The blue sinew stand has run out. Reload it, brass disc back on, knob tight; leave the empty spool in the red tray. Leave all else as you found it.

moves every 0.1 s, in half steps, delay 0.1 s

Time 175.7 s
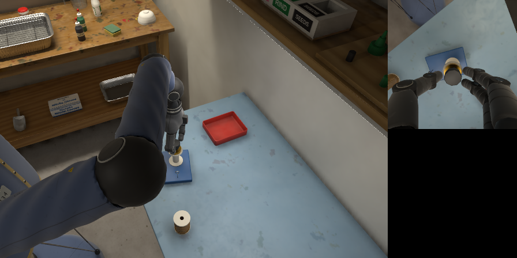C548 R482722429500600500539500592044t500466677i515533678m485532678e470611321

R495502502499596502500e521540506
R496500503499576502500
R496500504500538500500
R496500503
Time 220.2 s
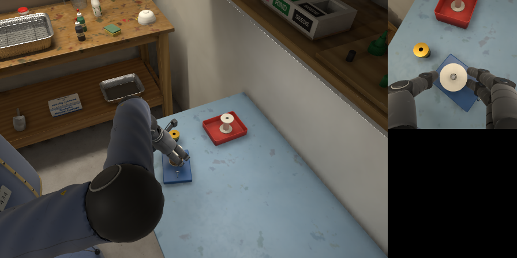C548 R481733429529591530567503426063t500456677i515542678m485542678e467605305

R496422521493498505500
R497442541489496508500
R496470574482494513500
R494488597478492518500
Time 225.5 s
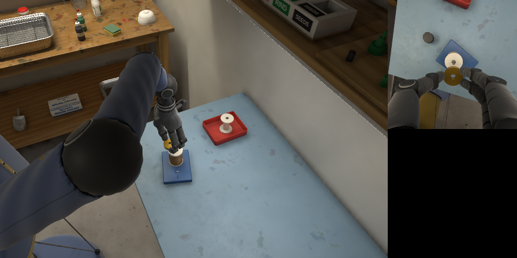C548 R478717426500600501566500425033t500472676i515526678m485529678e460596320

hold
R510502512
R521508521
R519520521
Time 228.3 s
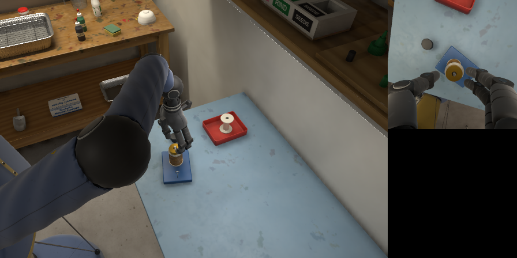C548 R482720433500600501567500426056t500460677i515539678m485538678e462599328

R488496595500492500500
R486514605498490499500
R489532597500490500500
R491562576501490498500
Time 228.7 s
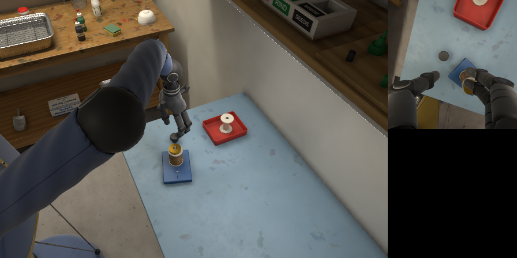C548 R480723453500600500572500430056t500460677i515539678m485538678e458602348

R493582550501490498500
R495578524
R498558508503496499500
R497530501
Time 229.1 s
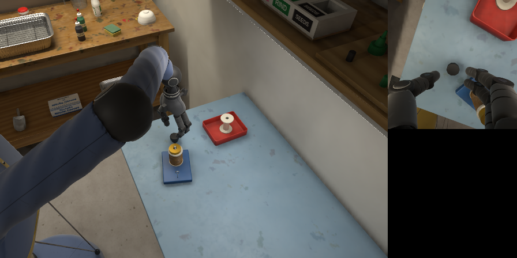C548 R479738460500600499575500434056t500460677i515539678m485538678e461611357

hold
hold
hold
R499522497t500503500i500497500m500497500
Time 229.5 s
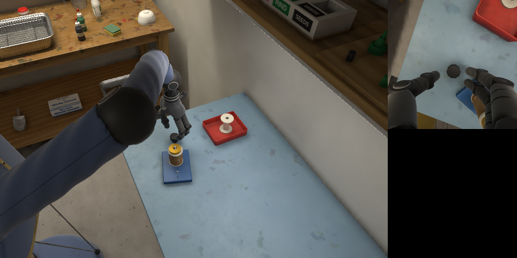C548 R479739461500600500575500434056t500460677i515539678m485538678e462612357

R499540497t500505499i500496499m500496499
R499546497t500502500i500497500m500497500
R498536499t500506499i500495499m500495499
R497520501t500499500i500500501m500500501
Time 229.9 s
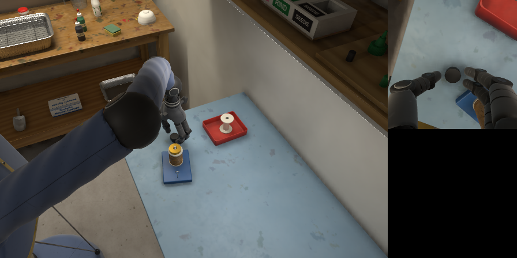C548 R480747460500600500575500434048t500464676i515535678m485535678e464617358

Rt500499500m500501500
R497500501
hold
Rt500503501i500495500m500496500
Rt500504500i500494499m500495500
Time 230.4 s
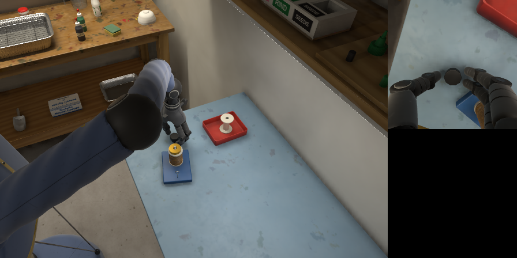C548 R480748460500600500575500434049t500464676i515535679m485535678e464617358

Rt500505500
Rt500505500i500494500m500495500
Rt500505500m500495500
Rt500505500i500496500m500495500
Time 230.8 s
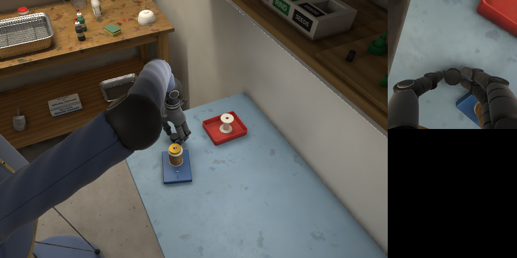C548 R480748460500600500575500434036t500470677i515528678m485529678e464617358

Rt500505500i500495500m500495500
Rt500499500i500495500m500499500
Rt500501500i500499500
Rt500511497i500493498m500492498
Rt500520493i500488495m500486495
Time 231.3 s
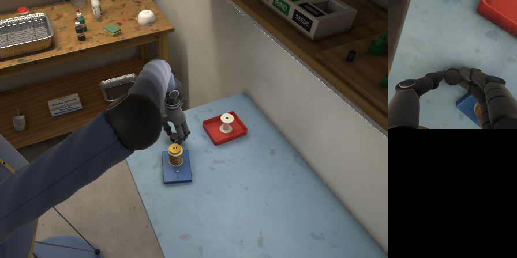C548 R480748460500600500575500434032t500471677i515525679m485527678e464617358

Rt500517494i500489496m500488496
Rt500518493i500487495m500486495
R497490501
R498476499i500486495
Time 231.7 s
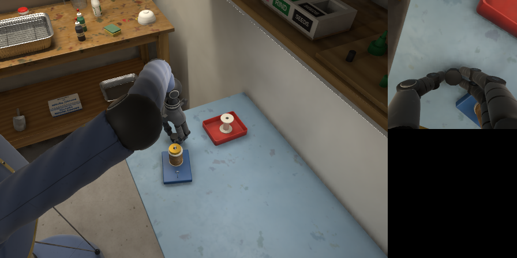C548 R480748460500600500575500434029t500474676i515525678m485526678e464617358

R496452498t500518493m500485495
R497430496t500519493
R497410492i500485495
R497402483t500521492i500484495m500483495
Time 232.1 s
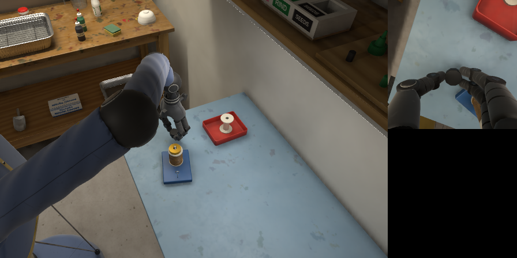C548 R480736459500600501575500434029t500474676i515525678m485526678e461609354

R496404467t500522491i500483494m500482494
R498412450t500524490i500481493m500480493
R499436430
R499462412e500474428
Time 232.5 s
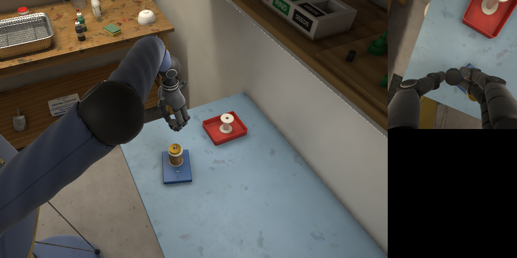C548 R479717451501600501575500434028t500474676i515524678m485525678e457597342

R500484406e506486425
R499494408
R498502428
R499504448
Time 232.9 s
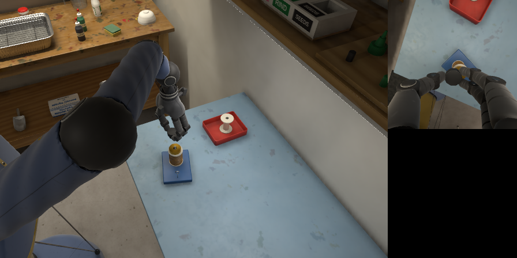C548 R480713431501600501575500434028t500474676i515524678m485525678e458594324

R496504476
R496502494
hold
hold
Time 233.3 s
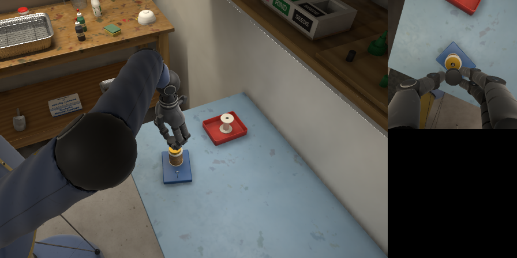C548 R480714426500600501575500434028t500474676i515524678m485525678e458594321

R504504511
R509508518
R510518516
R504522511
